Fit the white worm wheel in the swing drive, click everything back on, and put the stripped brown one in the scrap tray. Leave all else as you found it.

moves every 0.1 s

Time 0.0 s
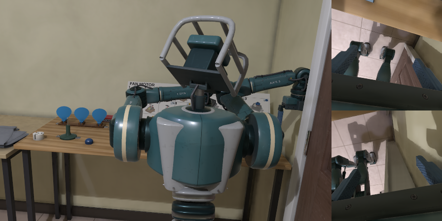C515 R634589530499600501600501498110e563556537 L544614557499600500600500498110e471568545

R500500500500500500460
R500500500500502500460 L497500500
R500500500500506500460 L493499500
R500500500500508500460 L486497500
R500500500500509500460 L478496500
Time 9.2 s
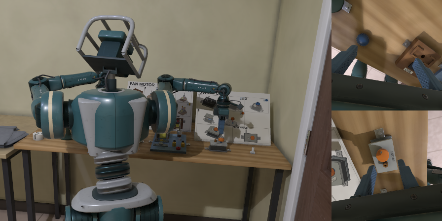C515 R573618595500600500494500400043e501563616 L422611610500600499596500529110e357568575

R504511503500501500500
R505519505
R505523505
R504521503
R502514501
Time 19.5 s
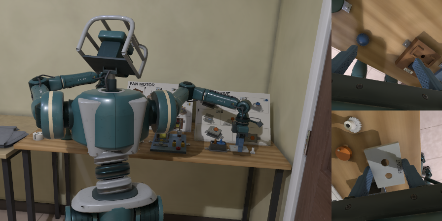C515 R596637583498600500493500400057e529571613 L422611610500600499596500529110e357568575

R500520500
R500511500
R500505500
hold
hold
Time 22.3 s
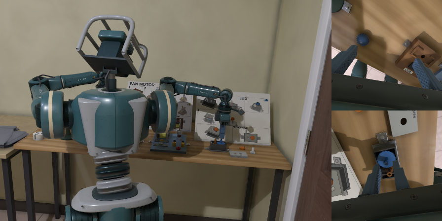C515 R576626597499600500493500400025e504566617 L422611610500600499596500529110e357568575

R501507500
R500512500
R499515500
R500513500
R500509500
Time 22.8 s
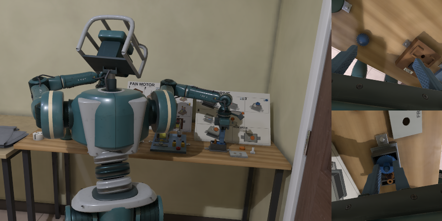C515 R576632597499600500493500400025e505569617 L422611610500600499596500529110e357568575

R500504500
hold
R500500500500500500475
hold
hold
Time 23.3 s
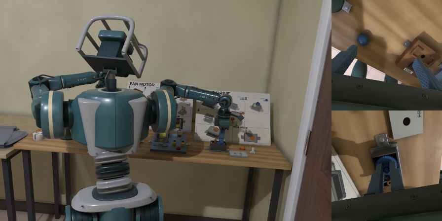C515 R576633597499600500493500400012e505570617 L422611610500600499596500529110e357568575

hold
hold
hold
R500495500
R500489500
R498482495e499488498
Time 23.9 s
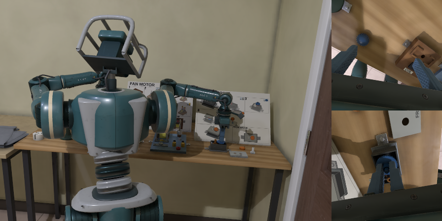C515 R576629597499600501493501400012e504569617 L422611610500600499596501529110e357568575

R496479488
R492489473
R488505462
R489520465
R492528474
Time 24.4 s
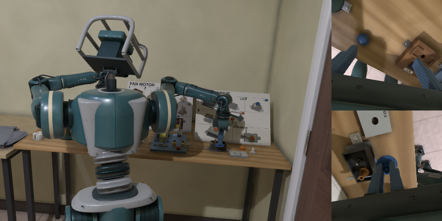C515 R571631582499600501493501400012e505566616 L422611610500600499596500529110e357568575

R496529487
R499526496
R500518499
R500510500
R500504500
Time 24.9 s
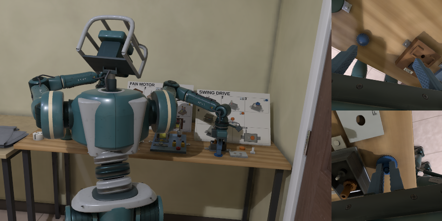C515 R570641579499600500493500400012e508571617 L422611610500600499596500529110e357568575

hold
hold
R500501500500500500513
hold
hold
hold
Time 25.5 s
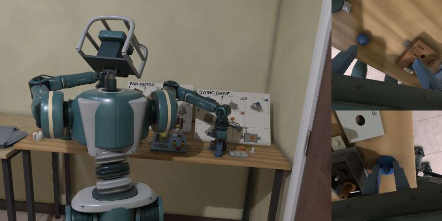C515 R570641579499600501493500400025e508571617 L422611610500600499596500529110e357568575

hold
hold
R500495501
R500489501
R500480501
R500474504
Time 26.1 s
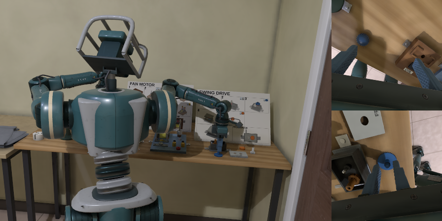C515 R570635580499600501493500400025e507569617 L422611610500600499596501529110e357568575

R498474518
R497479531
R497487534
R497495531
R498499523
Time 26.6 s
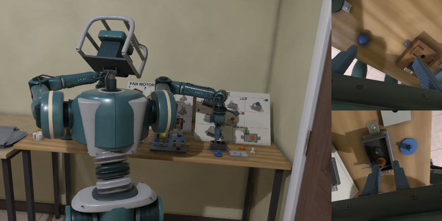C515 R569627595499600500493500400025e498566616 L422611610500600499596501529110e357568575

R499500513
R499500506
hold
hold
hold
R500503500
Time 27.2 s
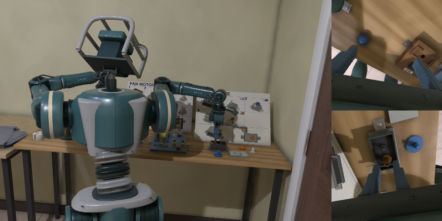C515 R569627598499600500493500400025e497567616 L422611610500600499596500529110e357568575

R500506500
R501510499
R501513499
R500511500
R500507500
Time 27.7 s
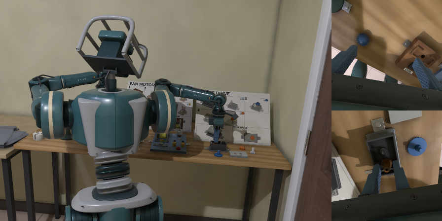C515 R569632598499600500493500400025e497569617 L422611610500600499596501529110e357568575

R500504500
hold
hold
R500499500500500500475
hold
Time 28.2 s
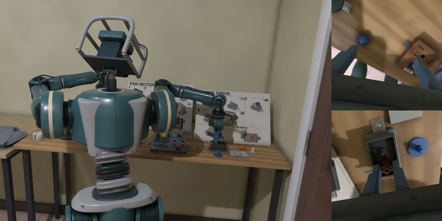C515 R569633598499600500493500400019e497570617 L422611610500600499596500529110e357568575

hold
hold
hold
hold
R500496500
R499490500
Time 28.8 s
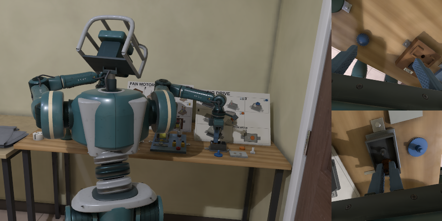C515 R569632598499600500493500400011e497569617 L422611610500600499596501529110e357568575

R497481500
R492476500e491486497
R476488501e476490495
R462505501
R461519501
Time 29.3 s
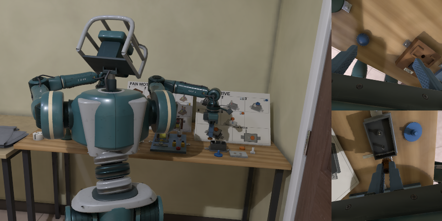C515 R559626598499600501493501400011e487566615 L422611610500600499596501529110e357568575

R467526501
R477526500
R486522500
R494515500
R498509500
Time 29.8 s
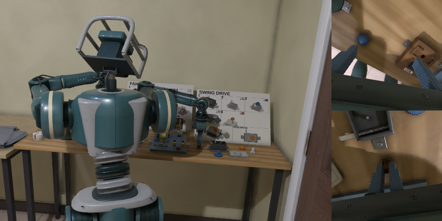C515 R548639598499600500493500400011e475573613 L422611610500600499596501529110e357568575

R500504500
hold
hold
R500501500500500500513
hold
hold
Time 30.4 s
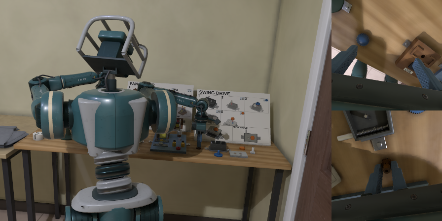C515 R548640598499600500493500400023e476573613 L422611610500600499596501529110e357568575

hold
hold
hold
R500495500
R502489500
R509483500
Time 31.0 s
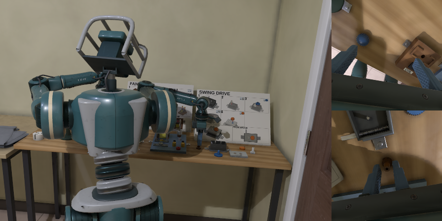C515 R548636598499600500493500400024e476572613 L422611610500600499596500529110e357568575

R519480499
R532483497
R543487495
R548493495
R550497496
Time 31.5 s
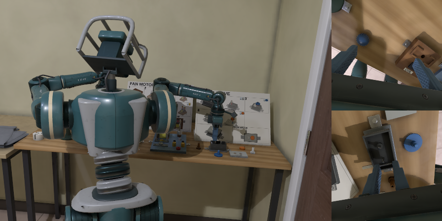C515 R570629596498600500493500400024e496568617 L422611610500600500596500529110e357568575

R549500496
R548502495
R549504495
R549506496
R548506497e545503488
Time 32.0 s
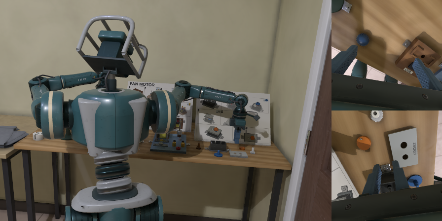C515 R597631593498600500493500400024e523570614 L422611610500600499596500529110e357568575

R547505497e544503485
R542505497e539504484
R535505497
R524503499
R514502499
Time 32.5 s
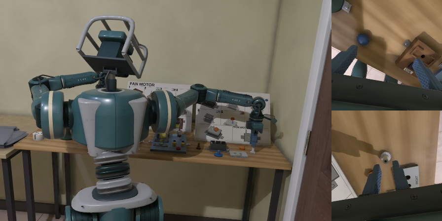C515 R616633592498600500493500400024e543572606 L422611610500600499596500529110e357568575

R506501500
hold
hold
R500500501
hold
R500503500
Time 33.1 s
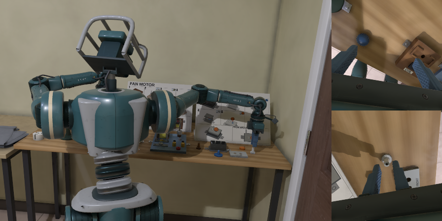C515 R617633592499600501493500400024e544572605 L422611610500600499596500529110e357568575

R500506500
R500510500
R500513500
R500512500
R501508500
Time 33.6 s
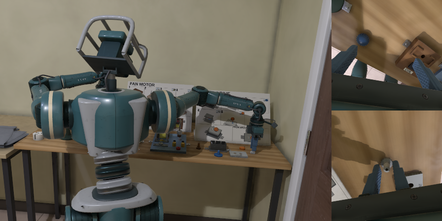C515 R617639592499600501493500400024e544574605 L422611610500600499596500529110e357568575

R500504500
hold
hold
R500500500500500500476
hold
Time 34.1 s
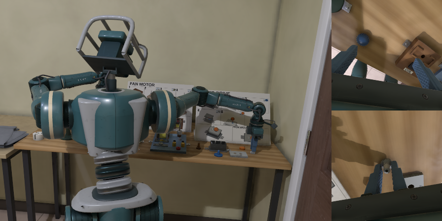C515 R617640592499600501493501400014e544575605 L422611610500600499596501529110e357568575

hold
hold
hold
hold
R500494500
R497488500
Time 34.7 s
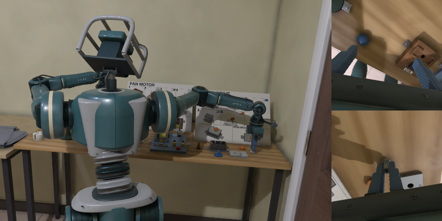C515 R617638592499600501493500400011e544574605 L422611610500600499596501529110e357568575

R485484502
R473482504
R461482505e462488517
R453485506e455488517
R450486506e451490515
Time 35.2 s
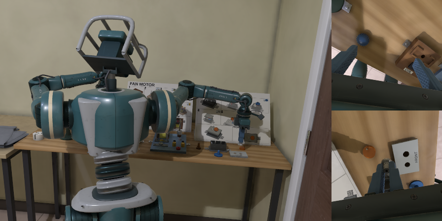C515 R597629594500600501493501400011e528569613 L422611610500600499596501529110e357568575

R450488506e453493511
R449490506e450494508
R449493506e450497505
R458496505e457499502
R467499504e468498499
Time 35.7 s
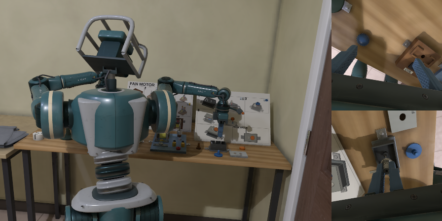C515 R572624597500600501493501400011e502566617 L422611610500600499596501529110e357567575

R482504502
R494507501
R499505500
hold
R500500500
hold
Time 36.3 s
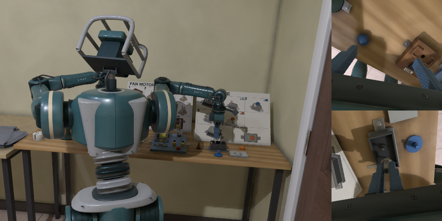C515 R569626598499600501493500400011e497567616 L422611610500600499596500529110e357568575

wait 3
R500501500
R501503500
R501504500
R500505500
R499505500
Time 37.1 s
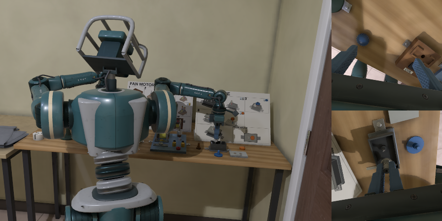C515 R569628598499600500493500400011e497568617 L422611610500600499596500529110e357568575

R500505500
R500505500
R500505500
R500505500
R500505500
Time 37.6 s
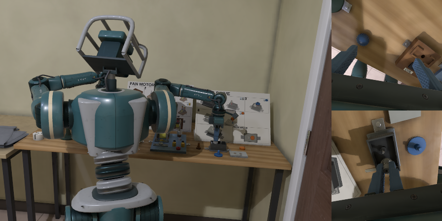C515 R569631598499600500493500400011e497569617 L422611610500600499596500529110e357568575

R500505500
R500505500
R500504500
R500503500
R500502500
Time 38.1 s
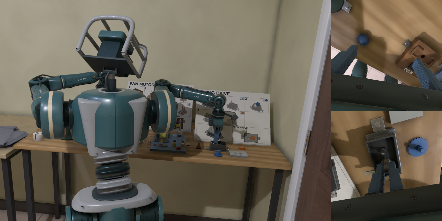C515 R569633598499600501493501400011e497570617 L422611610500600499596500529110e357568575

hold
hold
R500501500499500500513
hold
R500501500500500500500
hold
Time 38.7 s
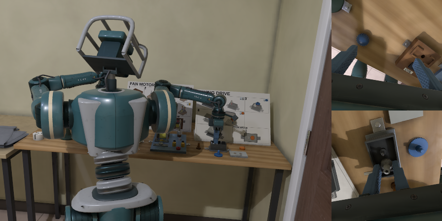C515 R569633598499600500493500400024e497571617 L422611610500600499596501529110e357568575

hold
hold
R500496500
R500491499
R501486494
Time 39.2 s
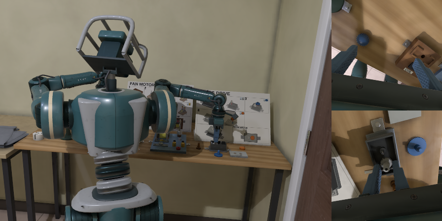C515 R569631597499600500493500400024e497570617 L422611610500600499596501529110e357568575

R502484486
R502492473
R503502464
R504510467
R503513475
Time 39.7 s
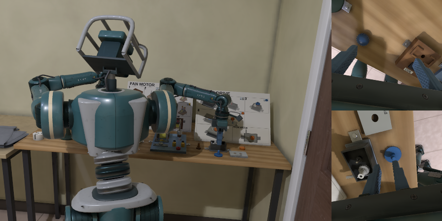C515 R570630582499600500493500400024e504568617 L422611610500600499596500529110e357568575

R501513485
R500510495
R500505499
hold
hold
R500503500
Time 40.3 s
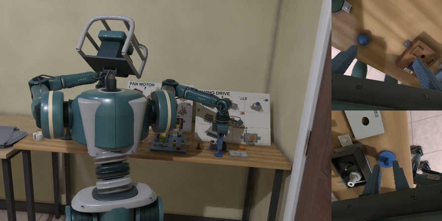C515 R570634579499600500493500400024e507569617 L422611610500600499596500529110e357568575

R500507501
R500513500
R500516500
R500513500
R500508500
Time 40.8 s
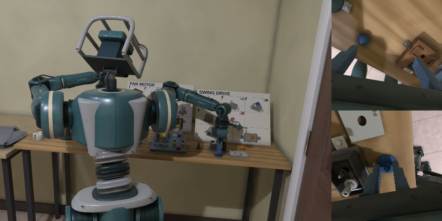C515 R570640580499600500493500400024e507572617 L422611610500600499596500529110e357568575

R500504499
hold
R500500500
R500500500500500500476
hold
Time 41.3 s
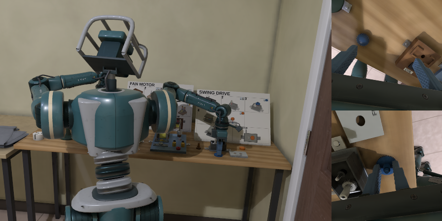C515 R570641579499600500493500400020e508573617 L422611610500600499596500529110e357568575

hold
hold
hold
hold
R500494501
R500488502
